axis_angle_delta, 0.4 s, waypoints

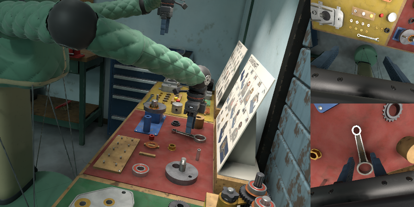R 845 -179 42, 0 0 -100, 19 98 0, 40. L 635 226 362, 0 0 -100, 0 -100 0, 110. Base. Camera 848 -1135 475, -15 93 -35, 97 20 11

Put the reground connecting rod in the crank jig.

right position: 0.3 -0.1 -2.7; rotation: -0.09 0.12 -0.99 1.3
left position: 0.0 0.0 0.0
base: 0.0 0.0 0.0
